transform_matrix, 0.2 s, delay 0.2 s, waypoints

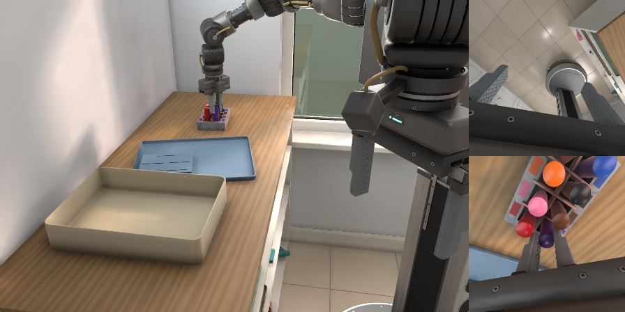R 294 -744 937, 0 0 -100, -97 -22 0, 21. L 562 394 1260, 0 0 -100, 0 -100 0, 110. Base. Camera 868 658 1519, -37 -81 -46, -90 43 -3
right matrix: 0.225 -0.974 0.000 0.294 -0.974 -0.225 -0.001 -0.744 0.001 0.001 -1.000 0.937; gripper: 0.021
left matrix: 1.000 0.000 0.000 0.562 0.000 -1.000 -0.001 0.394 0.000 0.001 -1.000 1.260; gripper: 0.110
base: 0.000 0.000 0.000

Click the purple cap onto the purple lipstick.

right matrix: 0.240 -0.971 0.000 0.294 -0.971 -0.240 0.000 -0.744 0.000 0.000 -1.000 0.926; gripper: 0.000
left matrix: 1.000 0.000 0.000 0.562 0.000 -1.000 0.000 0.394 0.000 0.000 -1.000 1.259
base: 0.001 0.000 0.001
